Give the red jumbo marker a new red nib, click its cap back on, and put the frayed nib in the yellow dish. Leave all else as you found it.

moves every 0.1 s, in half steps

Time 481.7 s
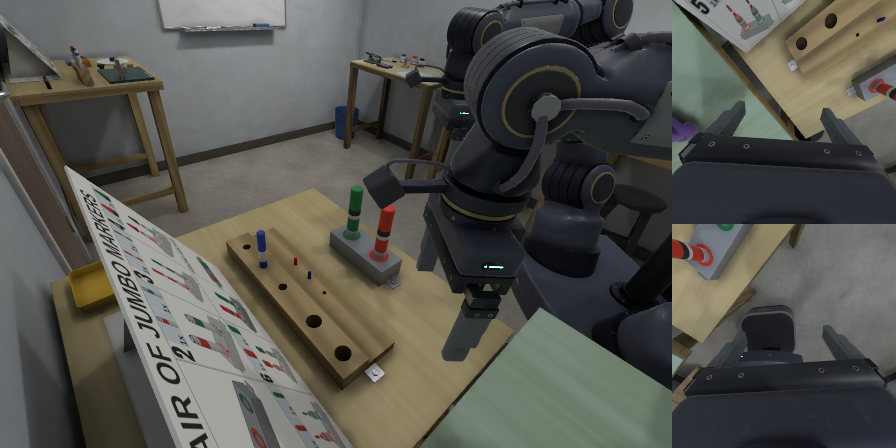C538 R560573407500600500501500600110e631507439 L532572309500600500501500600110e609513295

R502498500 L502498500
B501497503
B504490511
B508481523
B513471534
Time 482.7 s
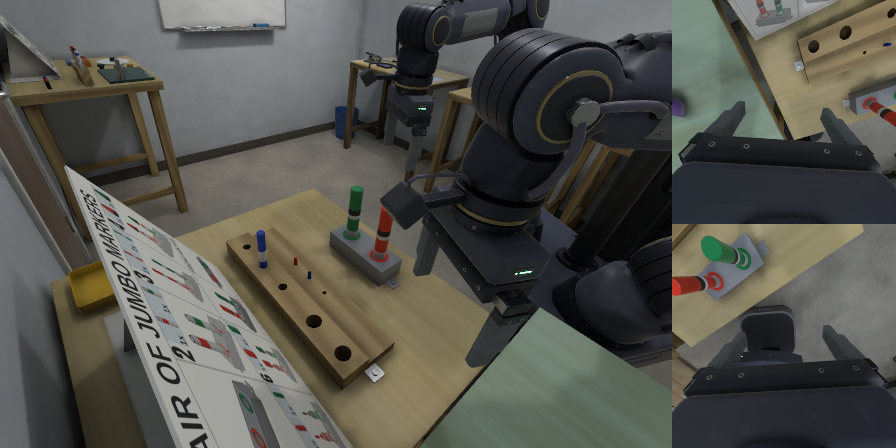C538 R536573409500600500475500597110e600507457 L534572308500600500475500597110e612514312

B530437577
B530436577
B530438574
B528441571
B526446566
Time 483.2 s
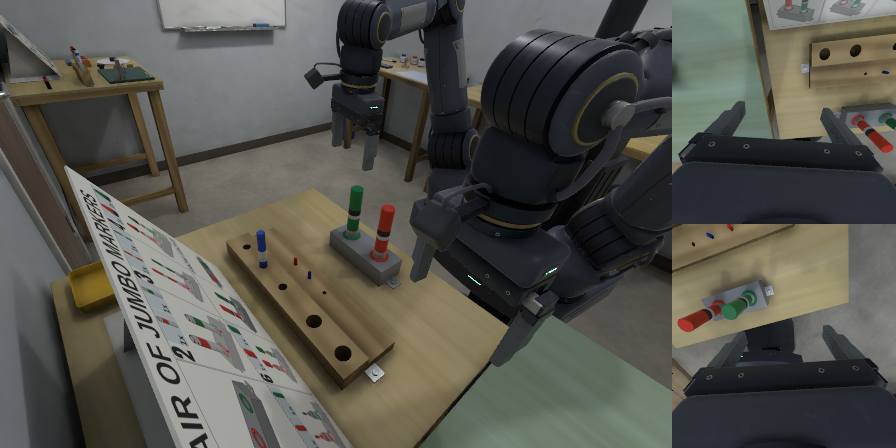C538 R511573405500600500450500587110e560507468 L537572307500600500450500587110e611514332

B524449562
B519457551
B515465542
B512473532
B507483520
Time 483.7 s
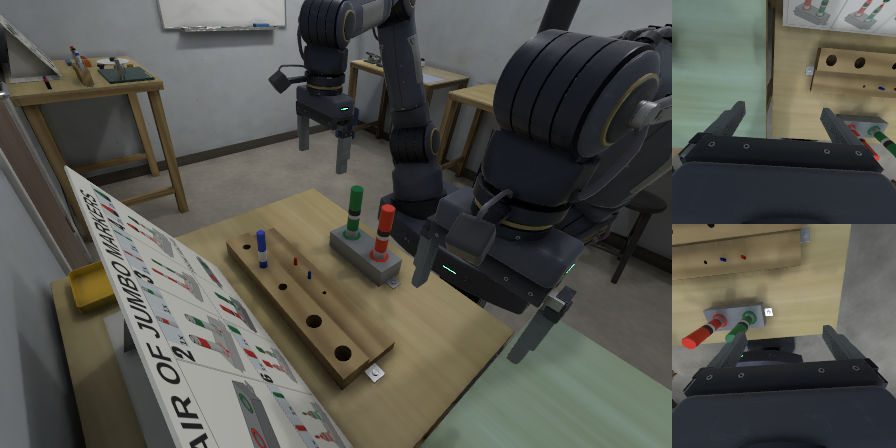C538 R497573399500600500437500578110e533507469 L538572306500600500437500577110e607513344

hold
hold
hold
hold
hold
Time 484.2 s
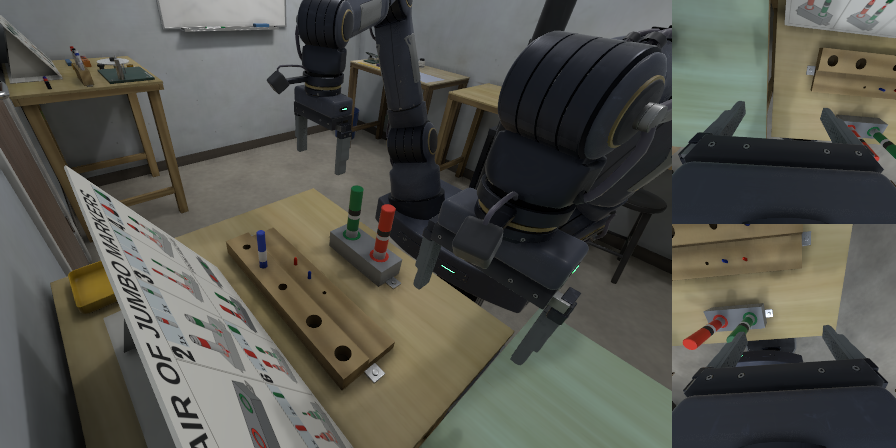C538 R497573399500600500436500577110e531507469 L539572306500600500436500577110e607514345

hold
hold
L498500524500500500460
L492500547500500500460
L487500577500500500460
L484502593500500500460
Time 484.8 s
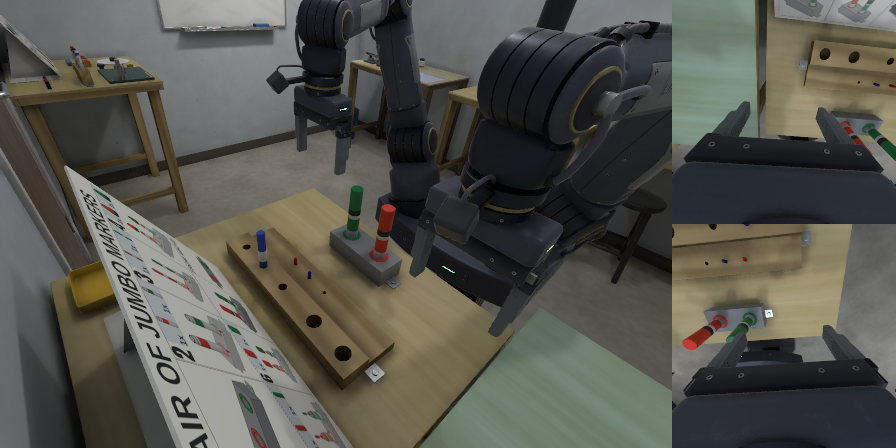C538 R497573399500600500436500577110e531507469 L537573315500600500436500577089e608512348

L483502603500500500460
L482502606500500500472
L482502606
L482502606
L482502606
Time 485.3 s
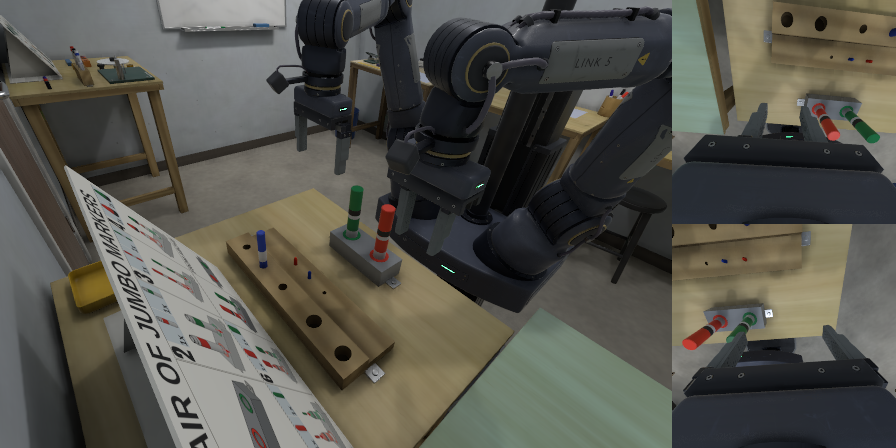C538 R497573399500600500436500577110e531507469 L533574342500600500436500577046e610509355

L483504603
L483504599
L485502587
L489500567
L494500546
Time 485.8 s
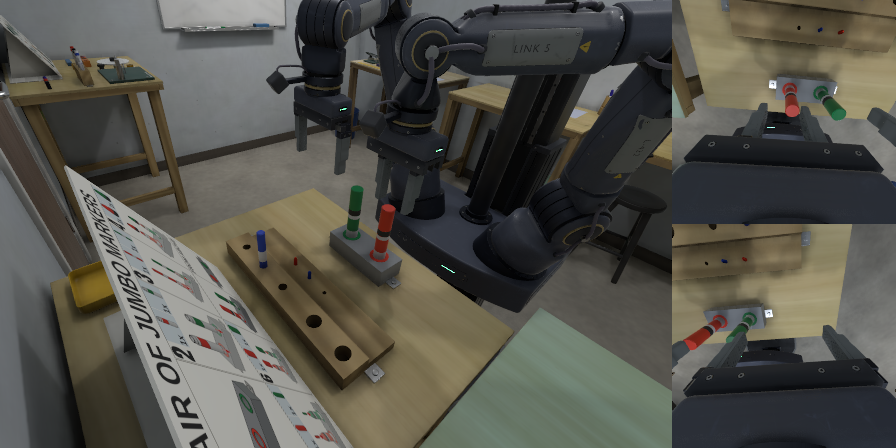C538 R497573399500600500436500577110e531507469 L528574365500600500436501577046e606508360

L498500524
hold
hold
L502498500
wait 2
L504498501
hold
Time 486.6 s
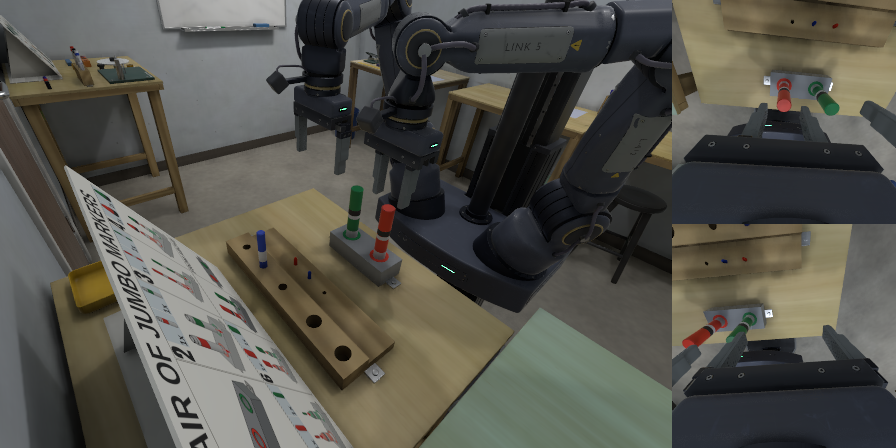C538 R497573399500600500436500577110e531507469 L528574368500600500436500577046e605508360

L504498501
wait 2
L504516503
L504534503500502502500
L504546503
L502550500
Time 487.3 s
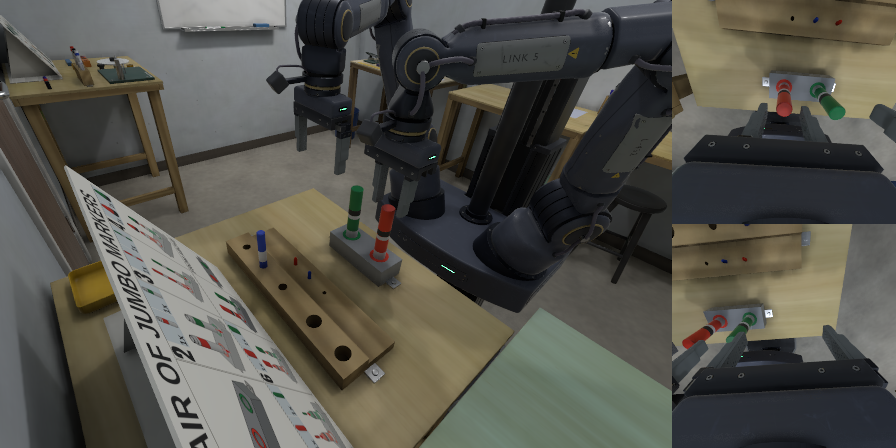C538 R497573399500600500436500577110e531507469 L529580369500600500437500578046e605508360

L502542500
L502528500
L502512502
L502504500
hold
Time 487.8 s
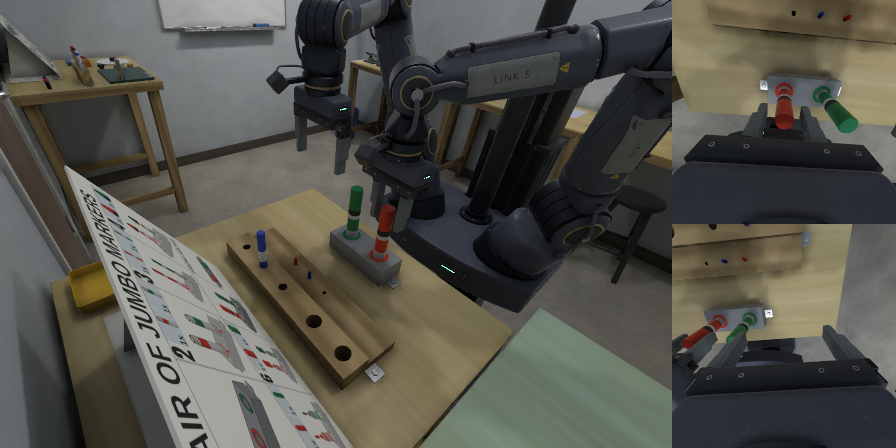C538 R497573399500600500436500577110e531507469 L529587369500600500437500578046e604508360

L502498500500500500460
L502498502500500500460
L502498502500500500460
hold
L502498500500500500460
hold
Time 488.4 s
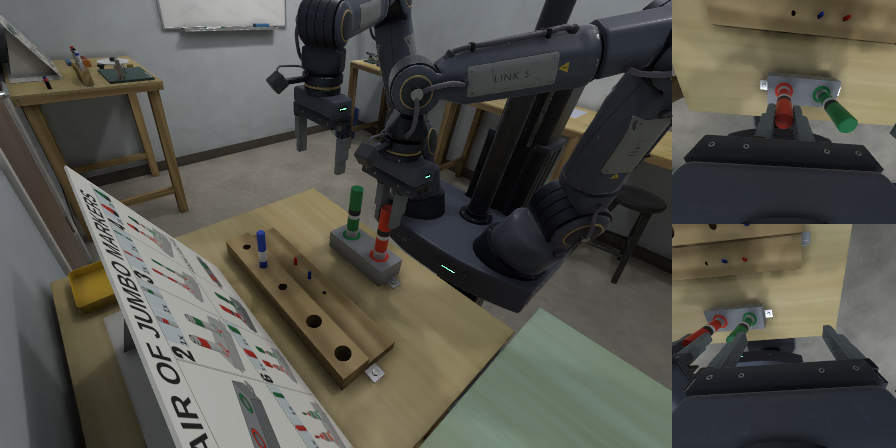C538 R497573399500600500436500577110e531507469 L529587369500600500437500578024e604508360

hold
L502494500
L502486500
L502472500
L502460500
L502442500
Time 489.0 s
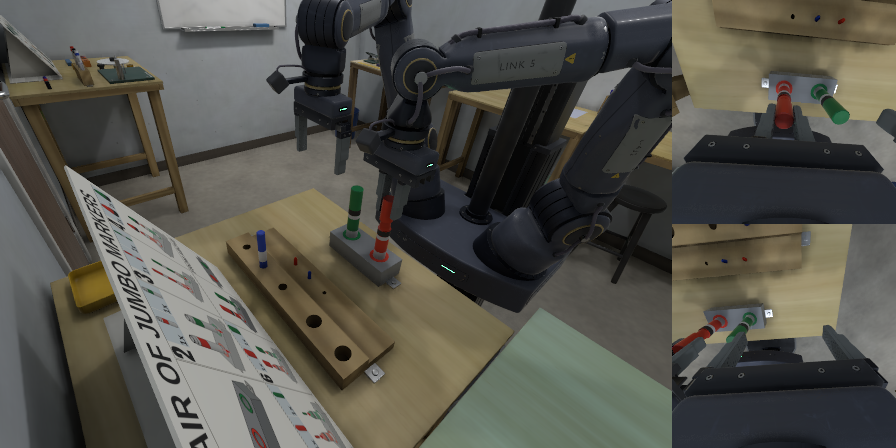C538 R497573399500600500436500577110e531507469 L528581369500600500437500577024e605508360

R504500499500500500460 L507430497
R519500485500500500460 L524440476
R538500466500500500460 L547460453
R562502446 L564482434
R576502434500500500460 L569496431
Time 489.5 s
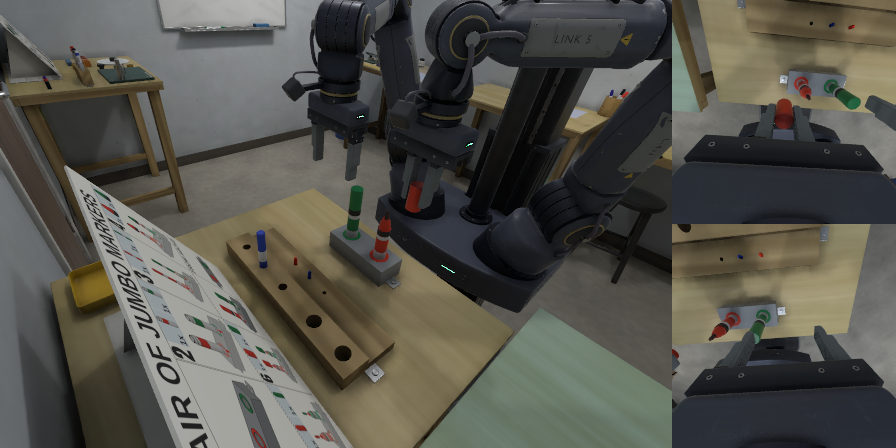C538 R506574390500600500436500577079e530507465 L538570358499600500437499578024e615506359

R581504427500500500460 L571504427
R582504425500500500460 L569504429
R579504430500502500460 L566504432
R571504439498502500464 L559502439
R555504453498500500500 L547500453
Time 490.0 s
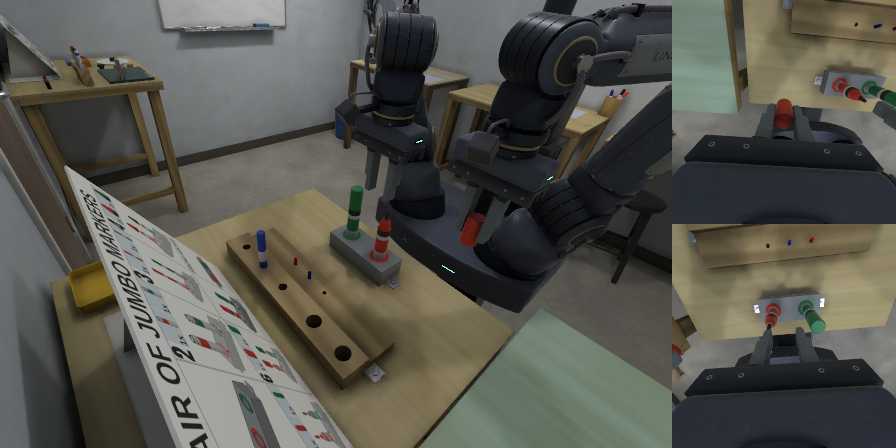C538 R525575372500600500437500578027e530508451 L554571340499600500437499577024e630506358

R536504468 L532500469
R517502485 L517500485
R507500497
hold
hold
hold
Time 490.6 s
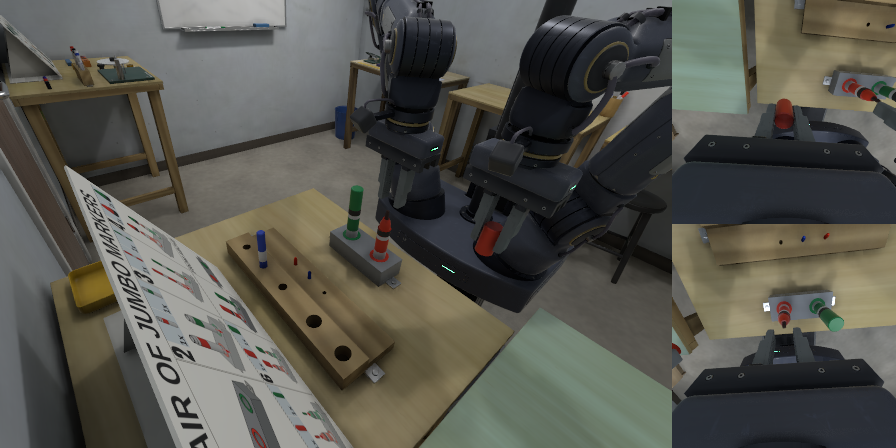C538 R529576369500600500437500577026e531508447 L557571337500600500437500578024e633506359

hold
hold
R501498504 L499500504
hold
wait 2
R498520500
